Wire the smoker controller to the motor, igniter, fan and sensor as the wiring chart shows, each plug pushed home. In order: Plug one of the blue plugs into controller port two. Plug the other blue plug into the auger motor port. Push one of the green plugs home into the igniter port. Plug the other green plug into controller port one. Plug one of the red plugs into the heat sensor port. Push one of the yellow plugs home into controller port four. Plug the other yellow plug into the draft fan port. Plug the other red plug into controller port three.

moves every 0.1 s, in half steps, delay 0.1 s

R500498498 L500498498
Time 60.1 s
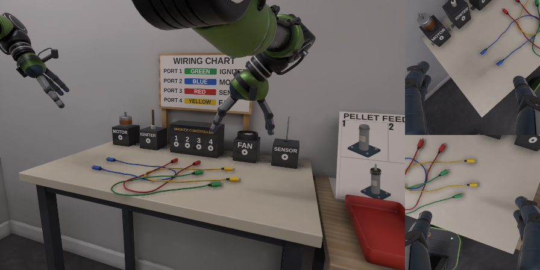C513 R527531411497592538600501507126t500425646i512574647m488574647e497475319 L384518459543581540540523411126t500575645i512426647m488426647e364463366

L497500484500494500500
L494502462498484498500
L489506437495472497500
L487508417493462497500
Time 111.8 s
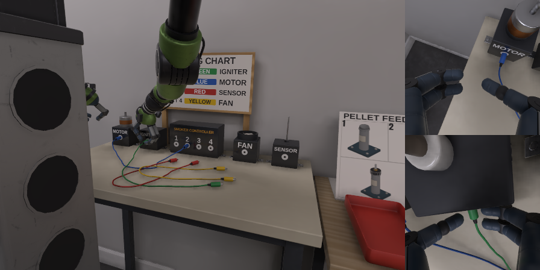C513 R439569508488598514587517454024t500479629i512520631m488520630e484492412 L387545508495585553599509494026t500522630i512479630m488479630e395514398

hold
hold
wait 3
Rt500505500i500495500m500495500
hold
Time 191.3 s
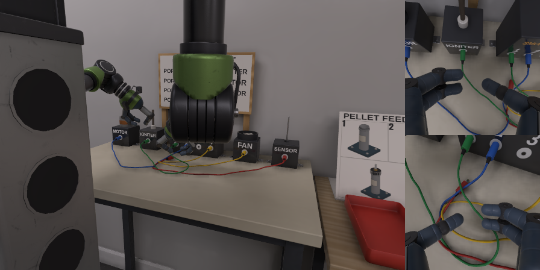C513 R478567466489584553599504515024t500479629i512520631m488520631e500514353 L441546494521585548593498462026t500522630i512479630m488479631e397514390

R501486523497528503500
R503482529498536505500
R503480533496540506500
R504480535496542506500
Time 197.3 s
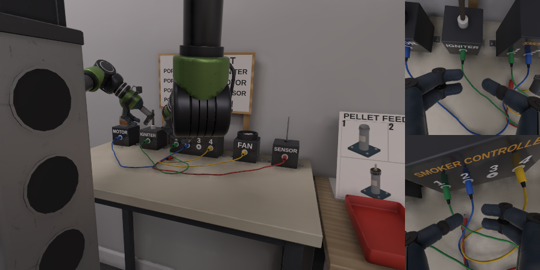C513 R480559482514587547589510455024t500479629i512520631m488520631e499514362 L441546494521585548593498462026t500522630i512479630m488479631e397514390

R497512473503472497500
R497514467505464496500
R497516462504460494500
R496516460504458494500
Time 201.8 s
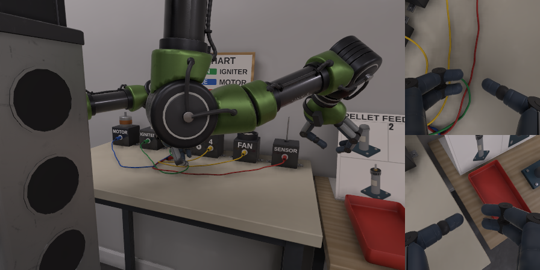C513 R583542403543586526568488428024t500479629i512520631m488520631e491514351 L489566441547585524504524403026t500522630i512479630m488479631e395514391

R498498501
R496498502
hold
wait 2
L507502501494500507500
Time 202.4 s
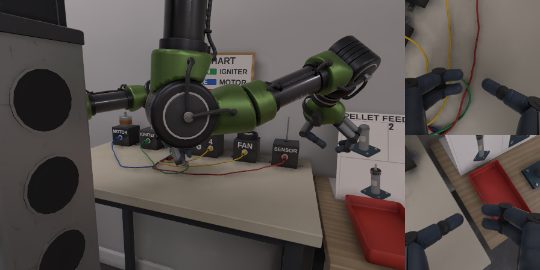C513 R583542403543586526568488428024t500479629i512520631m488520631e491514350 L489566441547585524504524403026t500522630i512479630m488479631e395514391

L517506504489500515500
L526512506484500524500
L531514507482500529500
L534516508479498533500
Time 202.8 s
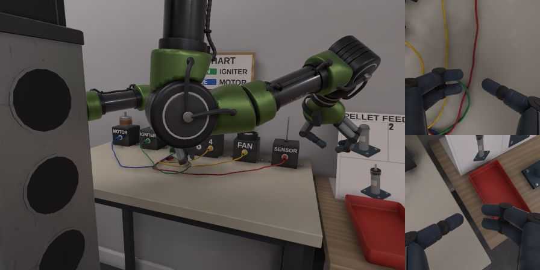C513 R582542403543586526568488428024t500479629i512520631m488520631e491514350 L492568442539590518502519402026t500522630i512479630m488479631e400514395

L534516508479498533500
L531516507480500530500
L526518506483500527500
L521524504486500523500
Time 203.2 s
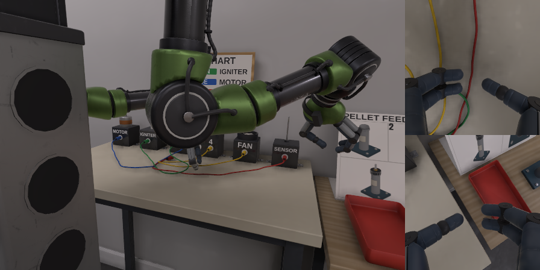C513 R583542403543586526568488428024t500479629i512520631m488520631e491514350 L497571443522597507501507400026t500522630i512479630m488479631e414512405

L514530503488500518500
L507532501492500512500
L502530499
L499522498499500503500
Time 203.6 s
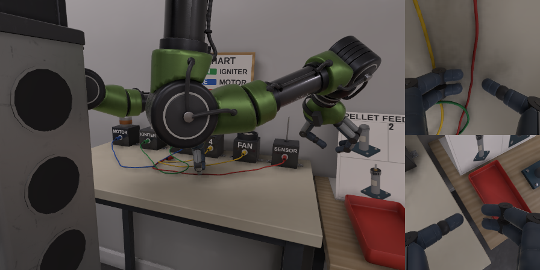C513 R583542403543586526568488428024t500479629i512520631m488520631e491514350 L500576444512599501500501400026t500522630i512479630m488479631e423509411

hold
hold
L496504500500500500500
Lt500501501
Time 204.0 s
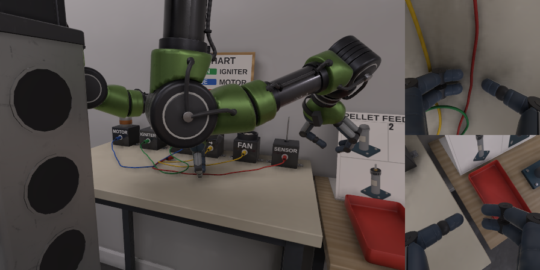C513 R583542403543586526568488428024t500479629i512520631m488520631e491514350 L500578444511599500500500400025t500521629i512479630m488479630e424508412

hold
Lt500496501i500505500m500505500
hold
Li500505500
Lt500496500i500505500m500505500
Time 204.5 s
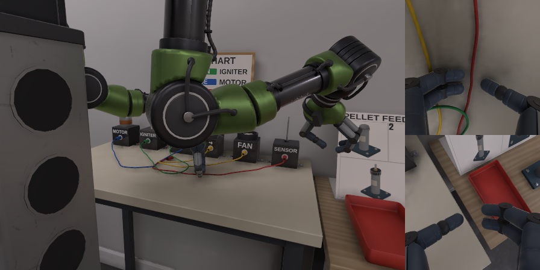C513 R583542403543586526568488428024t500479629i512520631m488520631e491514350 L500578444511599500500500400020t500519629i512482630m488482630e424508412

Lt500496500i500505500m500505500
Lt500496500i500505500
Lt500496501i500505500m500504500
L497502499t500497501i500505500m500504501
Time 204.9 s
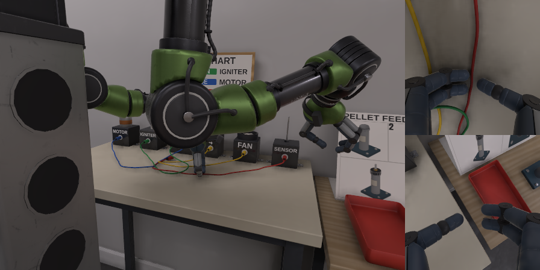C513 R583542403543586526568488428024t500479629i512520631m488520631e491514350 L499578444511599500500500400010t500514628i512488630m488487630e424508412

Lt500497501i500505500m500504501
Lt500496501i500505500m500504500
Lt500496501i500505500m500505500
Lt500496501i500505500m500505500
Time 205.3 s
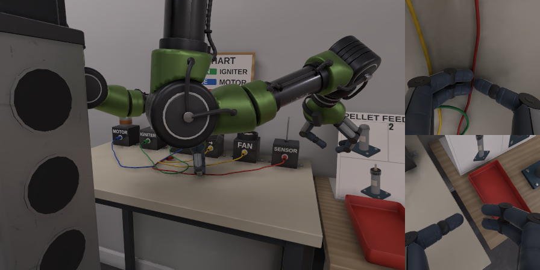C513 R583542403543586526568488428024t500479629i512520631m488520631e491514350 L499578444511599500500500400000t500510629i512493631m488492630e424508412

Lt500496501i500505500
Lt500496500m500505500
Lt500499500i500502499m500503500
Lt500492495i500507495m500507496
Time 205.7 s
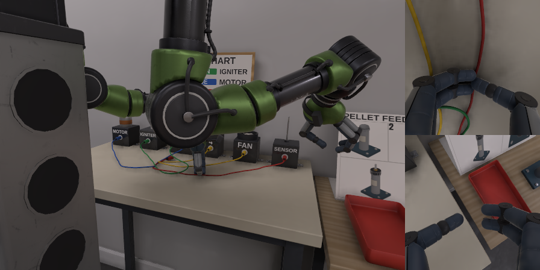C513 R583542403543586526568488428024t500479629i512520631m488520631e491514350 L500578444511599500500500400000t500507630i512496632m488495631e424508412

Lt500485489i500513491m500512492
Lt500480483i500517487m500516488
Li500517488
hold
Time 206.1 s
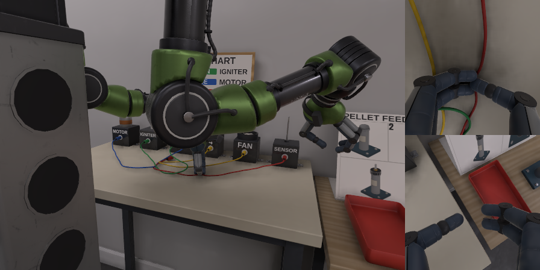C513 R583542403543586526568488428024t500479629i512520631m488520631e491514350 L500578444511599500500500400000t500505629i512498631m488497630e424508412

L500500494t500482485i500516489m500515490
L505498487
L513496475
L521496467
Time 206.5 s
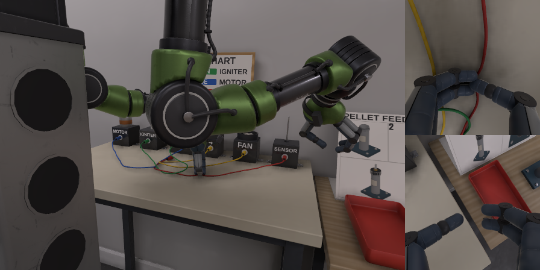C513 R583542403543586526568488428024t500479629i512520631m488520631e491514350 L500578443511599500500500400000t500505628i512498630m488497630e424508412

L527496461
L530498457
L529498455t500483486i500514490m500513491
L529498455t500486490i500512492m500511493
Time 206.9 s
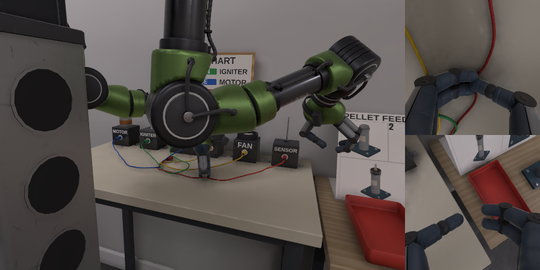C513 R583542403543586526568488428024t500479629i512520631m488520631e491514350 L504578437510599500500500400000t500505628i512498630m488497630e426508410

L529498455t500490493i500509494m500508495
L529498455t500492494i500507495m500507496
L529498455
L529498455
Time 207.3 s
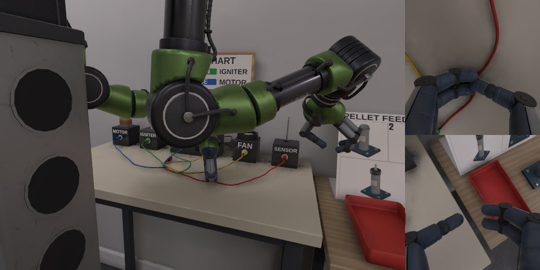C513 R583542403543586526568488428024t500479629i512520631m488520631e491514350 L509578430510599500500500400000t500505629i512498631m488497630e428508408

L531498455
L529500455
L529500455
L528498458
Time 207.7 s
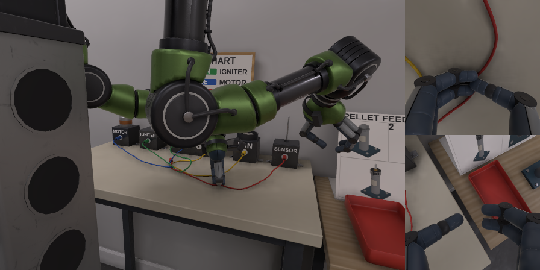C513 R583542403543586526568488428024t500479629i512520631m488520631e491514350 L515578423510599500500500400000t500505629i512498631m488497630e431507407

L523498467
L512498478
Lt500489493i500509494m500508495
L500498496t500488491i500511493m500510494
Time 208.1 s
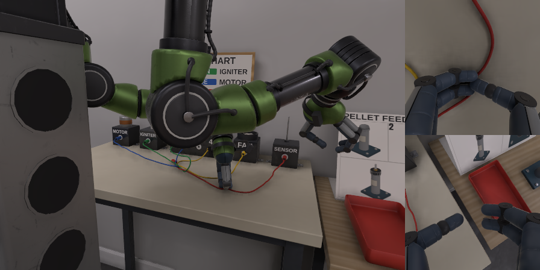C513 R583542403543586526568488428024t500479629i512520631m488520631e491514350 L519578417511599500500500400000t500505628i512498631m488497630e433506405

Lt500486489i500512492m500511492
Lt500484487i500513490m500513491
Li500514490
Lt500491492i500506494m500506495
Lt500505498i500492498m500493499
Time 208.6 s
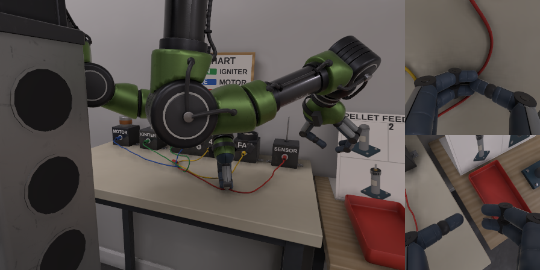C513 R583542403543586526568488428024t500479629i512520631m488520631e491514350 L519578417511599500500500400000t500505628i512498630m488497630e433506405

Lt500516501i500487499m500486500
Lt500518503i500484501m500484501
Li500486502m500483501
L497500499t500506501m500487501
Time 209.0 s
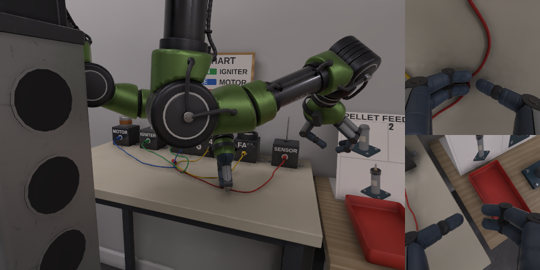C513 R583542403543586526568488428024t500479629i512520631m488520631e491514350 L519578417511599500500500400013t500517629i512488629m488486630e433506405

Lt500501500
L496498502m500500501
L493494509m500504500
L489486520
